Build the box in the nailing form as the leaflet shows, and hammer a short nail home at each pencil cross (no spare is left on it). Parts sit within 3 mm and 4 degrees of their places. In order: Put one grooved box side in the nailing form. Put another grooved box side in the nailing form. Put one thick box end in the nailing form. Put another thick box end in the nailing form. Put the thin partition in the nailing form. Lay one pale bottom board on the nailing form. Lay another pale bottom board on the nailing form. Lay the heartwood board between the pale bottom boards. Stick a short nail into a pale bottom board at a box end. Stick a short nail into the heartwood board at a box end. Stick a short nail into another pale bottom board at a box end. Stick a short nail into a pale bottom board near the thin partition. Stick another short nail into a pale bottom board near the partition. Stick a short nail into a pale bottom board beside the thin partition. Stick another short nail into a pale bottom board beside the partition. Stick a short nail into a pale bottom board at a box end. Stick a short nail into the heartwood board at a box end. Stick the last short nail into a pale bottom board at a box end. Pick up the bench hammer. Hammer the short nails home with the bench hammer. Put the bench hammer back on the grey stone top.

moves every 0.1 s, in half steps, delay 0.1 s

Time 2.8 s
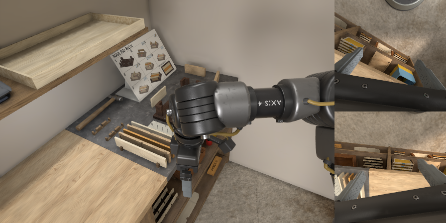C538 R506628346499600500478500403110e568564334 L478628253500600500478500403110e520560192

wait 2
R502498502
R506498504498498502500
R512498507496498504500
R516496509494496508500
R521496513492496510500
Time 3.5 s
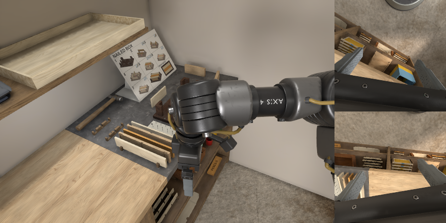C538 R507627347498600499479499402110e570564335 L478628253500600500478500403110e520560192

R525496513490494510500e547512522
R527498515489492513500e553516524
R529498515487490515500e561520527
R531502515485488519500e568530535
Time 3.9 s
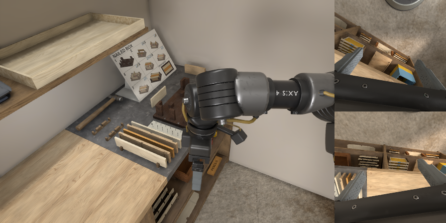C538 R511627349492600494482492402110e579567340 L478628253500600500478500403110e520560192

R533504513485486521500e572538537
R532508509483484523500e574548541
R530510505483482525500e572556543
R526514501481478527500e572566545
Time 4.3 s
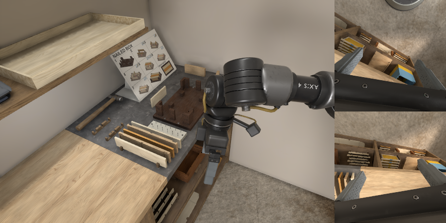C538 R517627352479596481494479402110e592574347 L478628253500600500478500403110e520561192

R522518495481474531500e566574545
R517518487481470533500e560584545
R511520479482468535500e554594546
R503520472480464539500e542602546
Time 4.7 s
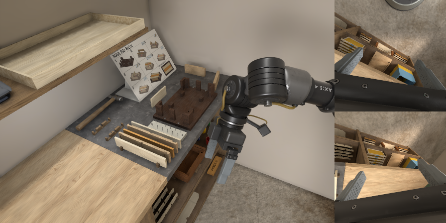C538 R522631351465587465515468406110e605588356 L478628253500600500478500403110e520561192

R494520462482460541500e528606545
R490520456484458543500e512610544
R484520451488458543500e496608540
R478522447490456542500e482604537
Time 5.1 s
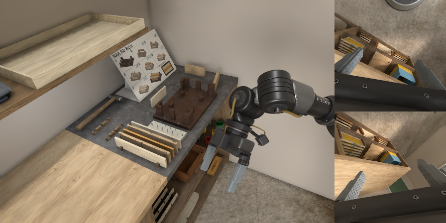C538 R522635345456571445547466419110e611608365 L478628253500600500478500403110e520561192

R471526443492454542500e465600534
R465530439496454540500e451594532
R461532436500454540500e439582527
R457532430502454540500e431570521
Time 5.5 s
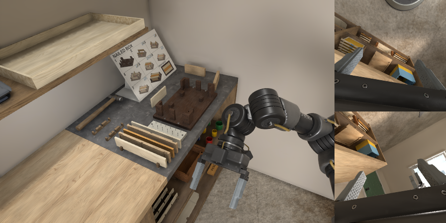C538 R517639334458554428577479439110e606628372 L478628253500600500478500403110e520561192

R457532424506454538500e423560517
R456528418508452538500e410544512
R458522408512450540500e404526508
R460520400514446541500e398510504
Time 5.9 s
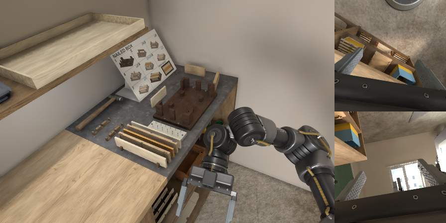C538 R509646320468547418594503466110e591640375 L478628253500600500478500403110e520561192

R466516401518448539500e398494495
R474512401520448539500e400478492
R480510405522448539500e401466486
R488510408524448537500e407452480
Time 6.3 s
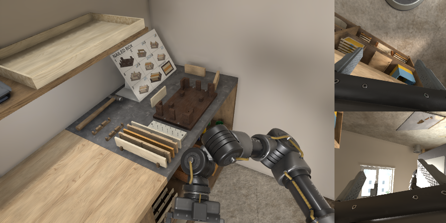C538 R502649301486550415595531503110e571640374 L478628253500600500478500403110e520561192

R494512416526448537500e413442476
R499514426528450535500e423430471
R503516436529452533500e432420467
R504518448531454531500e440412461
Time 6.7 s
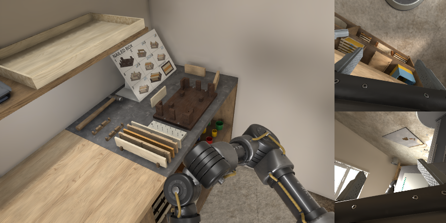C538 R500651285502562422577549540110e554629370 L478628253500600500478500403110e520561192

R506518460533456529500e450408456
R507518472533458527500e462404454
R507518484533460525500e472406451
R506516496533464523500e482406447
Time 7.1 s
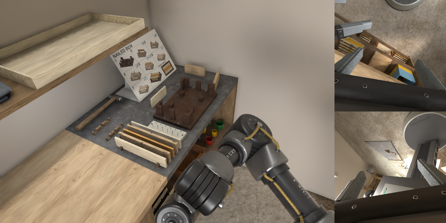C538 R501655276509579439550549571110e543612362 L478628253500600500478500403110e520560192

R504514506535466520500e490408446
R505510514533470519500e500410446
R505508520533472517500e506416448
R503504524531476515500e512422449
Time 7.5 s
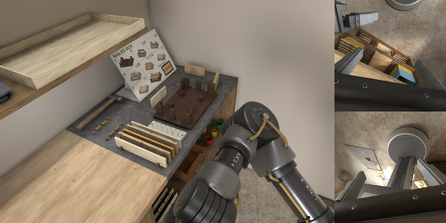C538 R502658276509591460525537590110e541594352 L478628253500600500478500403110e520561192

R501502530529478513500e516428449
R501498532527482511500e520436453
R501496532524484509500e520442455
R501494532522486507500e520450457
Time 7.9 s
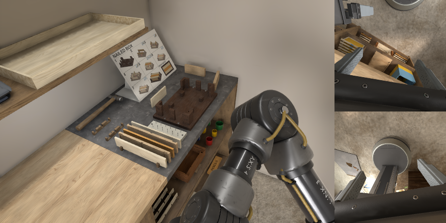C538 R502659282505598479508520598110e544580342 L478628253500600500478500403110e520560192

R501492530520490507500e520456463
R503492526518492505500e519464467
R503492522514492503500e517470471
R503494520512494503500e513476477
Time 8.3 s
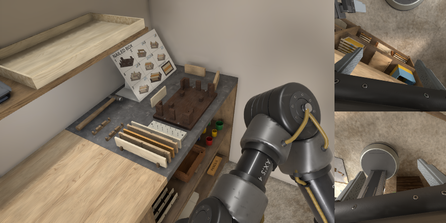C538 R503658287502600492500508600110e548571335 L478628253500600500478500403110e520560192

R501494516510496504500e511482483
R500496510e505488488
hold
hold
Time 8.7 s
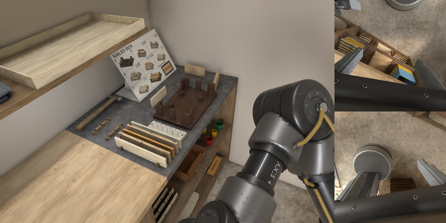C538 R503656291500600500497500600110e550568332 L478628253500600500478500403110e520560192

R500500500
hold
hold
R489500482502500500460e480504491 L492480502506494498500
R476502461502502502460e457508480 L484460509512488495500
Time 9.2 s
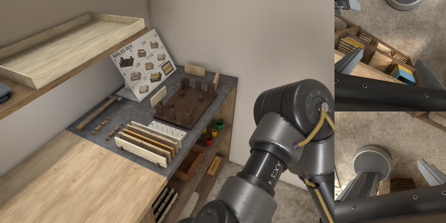C538 R503656291500600500497500600110e550567332 L478628253500600500478500403110e520560192

R457502432502502504460 L471432513520480491500
R444502414502504504460 L463416518526474489500
R440502403502504506460 L459402520530470489500
R440502401502504506460 L459402522530470489500
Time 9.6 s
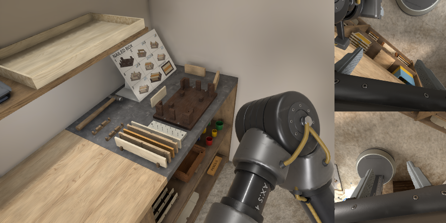C538 R495657278498600502499498600062e540568324 L473614256505599514492514401110e516561189

R440502401500504508467 L465418518524476491500
R440502403500504506500e448500408 L475440515518482493500
R440502403500504508500e454502404 L486468509
R440500401500504508500e458506404
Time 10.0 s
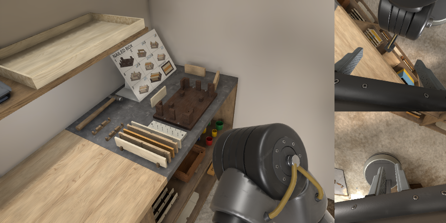C538 R483657259494600503501497600021e528568307 L467600260507595529508528404110e512563188

R452500420e467510427 L500496498502500500500
R474502455498502504500
L500500502
hold
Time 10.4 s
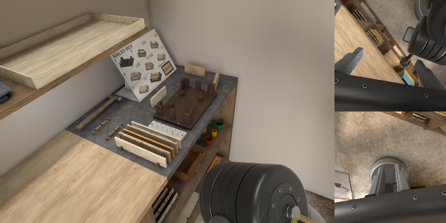C538 R475657245491600503503497600021e522569292 L466599259507595530509530405110e511563188

hold
hold
hold
hold
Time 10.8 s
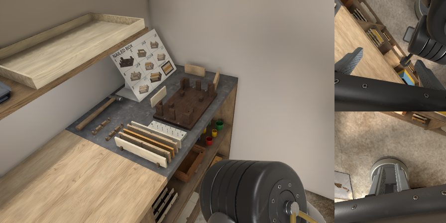C538 R475657246490599503503498600021e522569292 L466599260507595530509530405110e511563188

hold
B501500497
B501500491
B502500483
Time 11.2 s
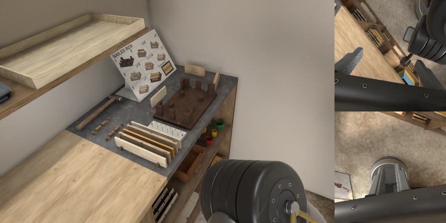C538 R476657246490599503504498600021e522569292 L466599260507595530508530405110e511563188

B504500476
B505500469
R500500502 B506500463
R500500502 L500500502 B507500457
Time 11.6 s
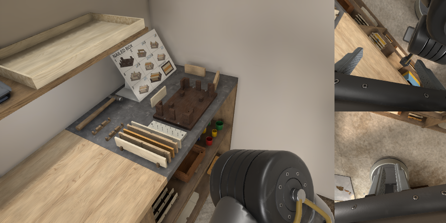C538 R477658255490599503511498599021e525569296 L469599269510595530501530405110e508563193

B508500451
B508500445
L502500502 B509499440
B510499434
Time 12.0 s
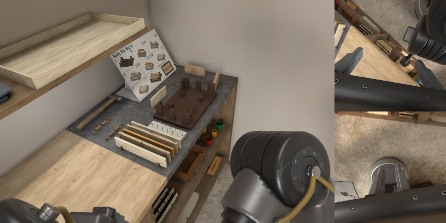C538 R481658271491599505525498597021e534569305 L475599287514595528488530405110e503563205

B511499429
R502500502 B511499428
B512499423
B513499418
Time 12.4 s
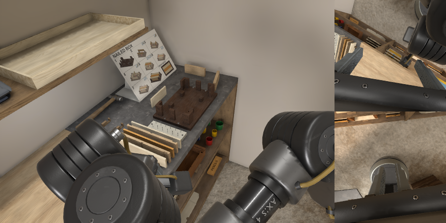C538 R490658293492599506544498590021e549569314 L488599309519595525469530410110e499563223

L502500502 B514499416
B514499414
B514499412
B514499410
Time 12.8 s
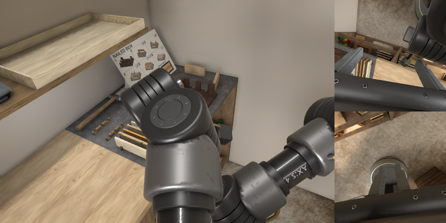C538 R507658315494600508565498576021e569569322 L509599332524595519448530420110e499563245

R502498500 B514499411
B514499410
B513499411
B513498411
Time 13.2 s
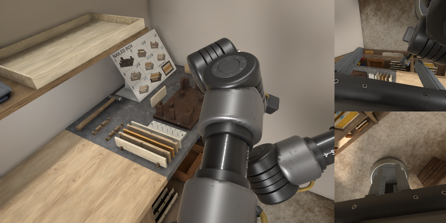C538 R531657334496599509582498557021e592569325 L536599349529595512429530436110e504563268

B513499414
B514499415
B513499418
B513499421
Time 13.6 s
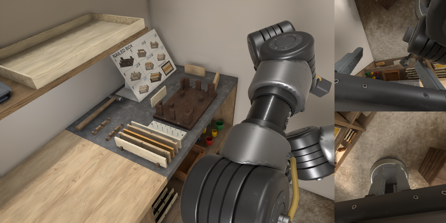C538 R554657344498599510592498538021e615569321 L562599358530595506417530453110e515563288

B512499425
B511499429
B510499432
B510499437
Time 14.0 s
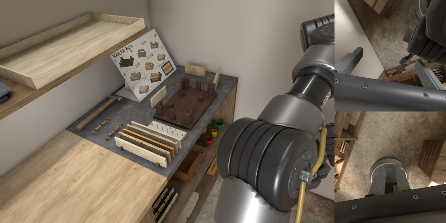C538 R581657350501599510599498515021e633569314 L593599361531595498408530474110e528563303

R498500500 B509499444
L498498500 B508499450
B507499455
B506499462
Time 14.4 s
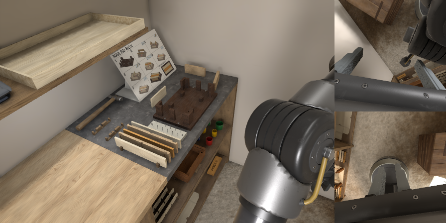C538 R599657350502599510600498499021e645569306 L613599360530595493405529489110e541563313

L498500500 B505499468
B504499474
R498500500 B503499481
B502499488
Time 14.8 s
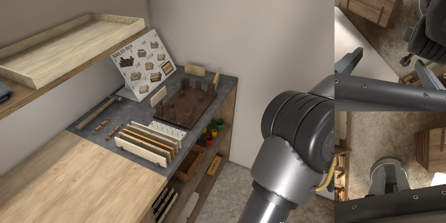C538 R609657349503599510599498490021e652569300 L623599357530595491404530498110e548563317

L496500500
B505499497
B515499493
R500500502 L502500502 B528499489
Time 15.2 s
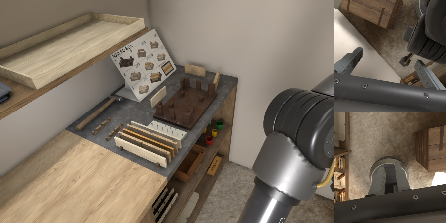C538 R611657349503599510599498488021e653569299 L625599357530595490405530499110e550563319

B539499488
B550499485
B558499480
L502502502 B563499477
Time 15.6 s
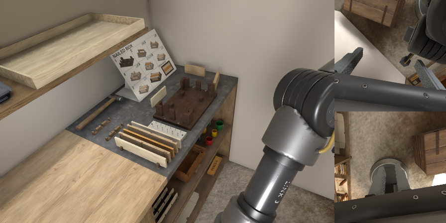C538 R623657363504599509598498482021e661569309 L638599370529595489405530505110e559563334

B567499474
B570498472
R504502502 B569498472
B568499473
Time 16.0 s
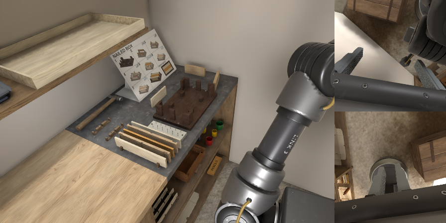C538 R642657385505599509597498474021e675569327 L658599390528595486405530513110e576563359

B564499475
B557499476
B548499479
R498498496 B538500484
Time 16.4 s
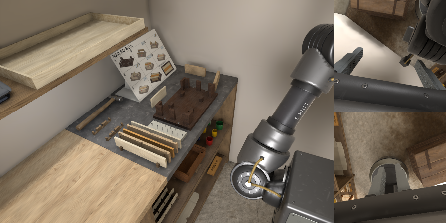C538 R660658401505600508595498468021e691569343 L675599406527595484406530519110e594563383

B528500489
L494496496 B516500494
R496498498 B506500498
B503500504
